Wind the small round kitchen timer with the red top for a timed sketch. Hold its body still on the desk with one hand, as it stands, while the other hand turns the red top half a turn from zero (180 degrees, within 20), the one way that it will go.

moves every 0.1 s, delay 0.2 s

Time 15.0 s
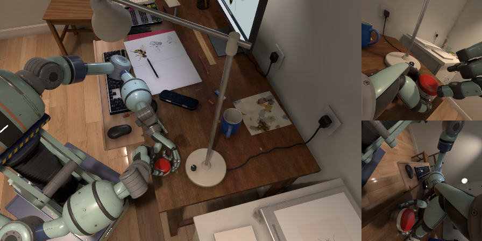C556 R475705345549582529450500587061t515495624i515598626m506544574r490540566e392676282 L480727348485553416402500518056t516488624i523418625m506418625r490457556e425709467

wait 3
R498499500
hold
hold
R500506500e504500508 L499500501
R503513500e505499510
R506518501e506498513 L499500501500500500500
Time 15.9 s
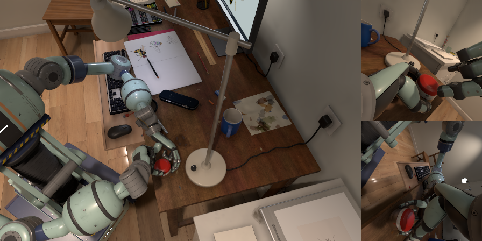C556 R475705345549582528451500587061t515495624i515598626m506544574r490540566e392676281 L480727348485553416402500518055t516488624i524418625m506418625r490457556e425709467

R507520501t500501500i500499500e507500516
R507519502500500500500t500505500i500496500e508499519
R506516503i500496500e508501521
R504511504t500504500i500496500e508502520
R502508504t499505500i500496500
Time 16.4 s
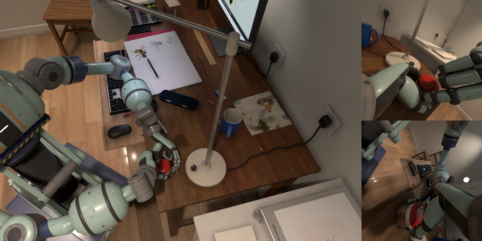C556 R479716345549582528450500587056t515498625i515595626m506544574r490540566e394674286 L480727348485553417402500518055t515488624i524418625m506418625r490457556e425709467

R500504502t500508500i501494500 L499499501
Rt500510500i501492500
Rt500511500i500490500
Rt500510500i500490500
Rt500503500i500498500
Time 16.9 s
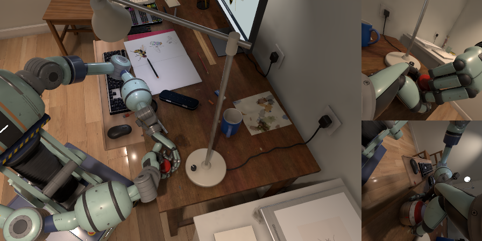C556 R481719346549582529450500587043t515507625i515586626m506544574r490540566e395675288 L480727348485553416402500518056t515489624i524418625m506418625r490457556e425709467

Rt501511499i501491499m500500497r500500497
Rt501519498i502482498
R497499501500501500500t501520498i502481498m500500497r500500497
R498499501500506500500t501523497i502478497m500500497r500500497
R498499501500512499500m500500497
R497499502500518499500m500500497r500500497
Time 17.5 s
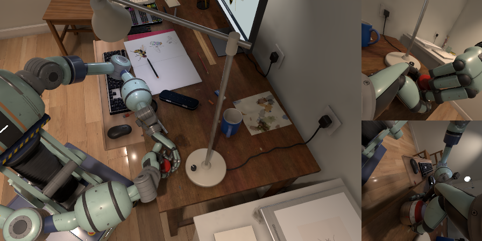C556 R481719346549582528451500587037t515511625i516582626m506544571r490540563e395675288 L480727348485553417402500518056t515489624i524418625m506418625r490457556e425709467

R497499503499523500500m500500497r500501497
R498499503499526502500
R499499504500529503500m500500497r500501497e499480494
R499499504500529505500e503471502
R499498503501529507500m500500497r500501498e505466510
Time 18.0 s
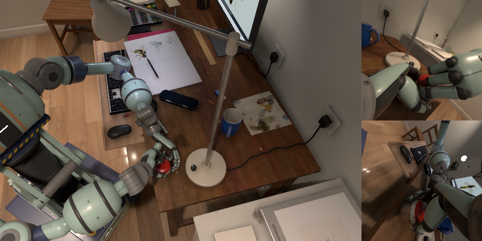C556 R481719347555583509484500599037t515511625i515582626m506544566r490541559e391672278 L480727348485553417402500518055t515489624i524418625m506418625r490457556e425709467

R499498503502529509500e506475515
R500498503503528510500e507493516
R500499502504529511500e507514513
R501498502506529512500e507524512
R501498501508529512500e505529510
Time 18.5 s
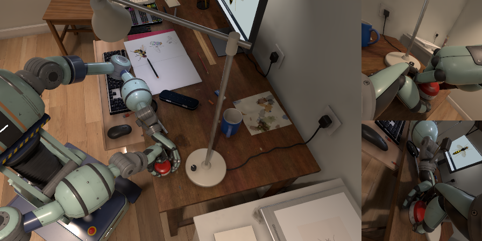C556 R481719347541590484537500593037t514511625i515582626m506544563r490542556e392655281 L480727348485553416402500518055t515488624i524418625m506418625r490457556e425709467

R501498500510529511500e505528510 Le505504493
R501499499512528510500t503523496m500501500r500501500
R500499499513528510500
R500499499514528509500
R500499498515527507500
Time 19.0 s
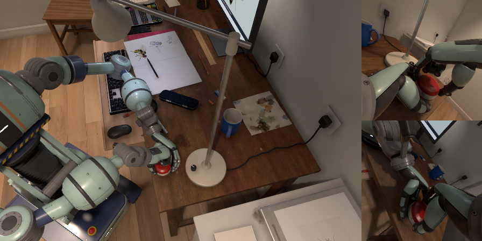C556 R481719347512598486579499561037t514511624i516582626m506544563r490543556e394664285 L481727348485553417402500518055t515488624i524418625m506418625r490457556e426708467

R499499498515527505500
R499499497516527504500
R498500497516528502500
R498500497516528501500t506523497i500478496e497511494
R497500498516528499500
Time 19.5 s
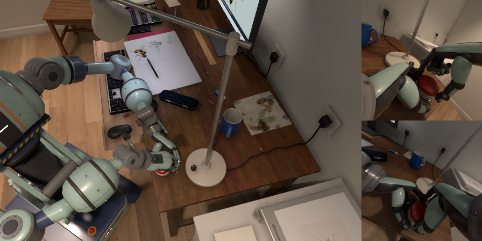C556 R481718346499599516600499509037t513511624i517582626m506545563r490543556e393668282 L481727348484553417402499518056t515489624i524418625m507418625r490457556e426708467

R497500499515529498500
R496500499513529496500 Lt500477497m500513497
R496500500512529495500
R496500501511530495500e502516509
R496500502509531494500e504513514
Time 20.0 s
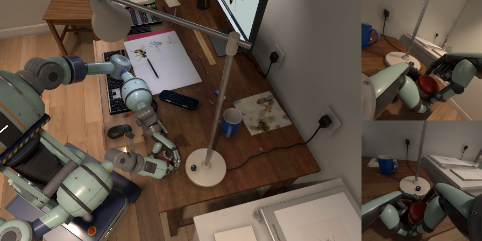C556 R481719346516592536592499462037t516511624i514582625m506545563r490543556e391673279 L480727348485553417402500518056t515489624i524418625m507418625r490457556e426708467

R496500502506528494500e506511518
R496500503504525496500t502523497e507510522
R497499502503520497500e506508520
R498499502502516498500
R498499502501510499500
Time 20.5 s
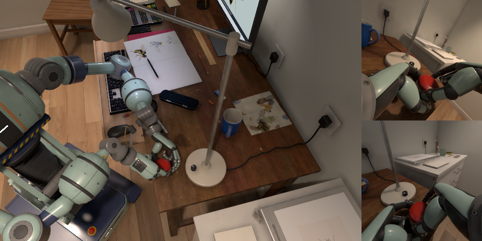C556 R481719346544584533560500420037t516511624i514581625m506545563r490543556e393679286 L480727348485553417402500518056t515489624i524418625m507418625r490457556e426709467

R498499502500504500500
R499499501
hold
Rt502522497i503479497 Lt501477497
Rt500510499i501490499
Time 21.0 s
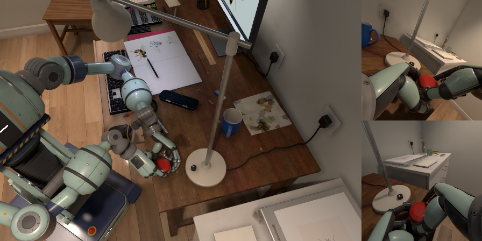C556 R481719346550582527547500412037t515511624i514582625m506545563r490543556e395680291 L481727348485553417402500518056t515489624i524418625m507418625r490457556e425708467

Rt500499500i499500500
Ri499500500
Ri500501500
Rt501500500
Rt500499500i500501500
Rt500495500i500505500m500500501r500499501
Rt500492500i501509500m500499505r500498505
Rt500494500i501506500m500500506r500499505
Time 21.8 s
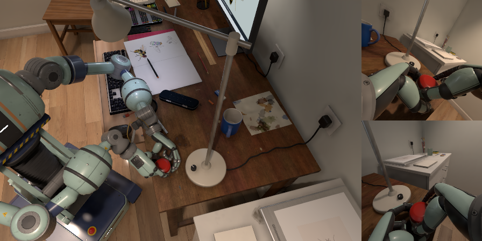C556 R481719346550582527547500412041t515509624i514584625m506545563r490543556e395680291 L481727348485553417402500518056t515489624i524418625m507418625r490457556e426708467

Rm500500506r500499505
Rm500500506r500499505
Rm500499505r500499504
R498494501t499494500i500504500r500499503
R497485500t499489499i500507500
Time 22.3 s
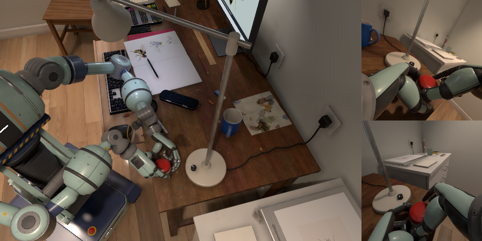C556 R481719346550582527547500412050t515503625i515592625m506544571r490541563e395680291 L481727348485553417402500518056t515489624i524418625m507418625r490457556e425708467

R494475499t499487499i500507500m500500501e501488496
R491467498t500489498e501480493
R483463496t501492498e499472487
R475462494t500501500e496463481
R470466491t500504501e493466480 L499494503e504506493
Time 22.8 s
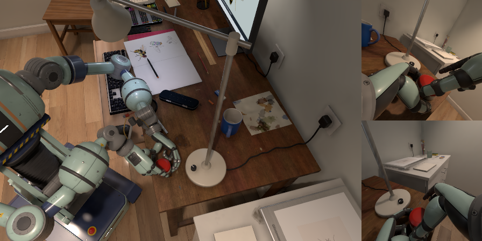C556 R478707345550582527547500412066t514490624i515600625m506544574r490540566e395671287 L481727348485553417402500518056t515489624i524418625m507418625r490457556e426708467

R469474491t500505501e492479480 L500485507e506494498
R472481492 L504478515499497500500t503477497m499513497
R476486493 L509477525499494500500
R484492496 L513481534500490500500
R493496499 L517482541500487500500
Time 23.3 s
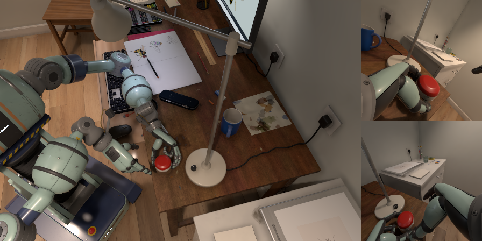C556 R463693341551582527547500412063t515494624i515600625m506544574r490540566e391659278 L482721352487553416401500515056t515489624i524418625m507418625r490457556e425703472

L521486546500485500500
L522489547500485500500
L523491547499485500500
L524493546499484500500
L526495545500484500500
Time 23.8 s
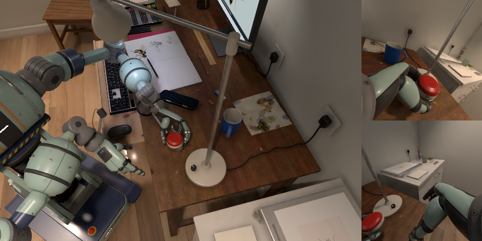C556 R461691340550582527547500412062t515494624i515600625m506544574r490540566e390659277 L493714372505553415400500493056t516489624i524418625m506418625r490457556e420694481

L527495545500485500500
L527496544500485500500e501505497
L528497543500485500500e504505495
L529497541499485499500e508505493
L530498540499485499500e511504492
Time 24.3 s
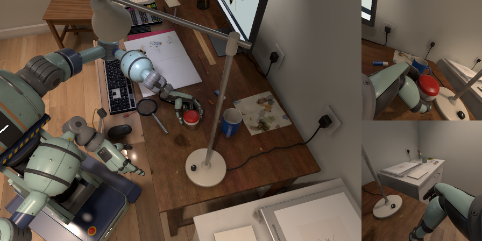C556 R461691340550582527547500412062t515494624i515600625m506544574r490540566e390659277 L510711395529553420406500466056t516489624i524418625m506418625r490457556e413696485

L531499540500485500500e514503490
L531499540500485500500t501477497i499510500e517503488
L531500539500484500500e519504486
L532502538500484500500e521505483
L533502537500485500500e524506480
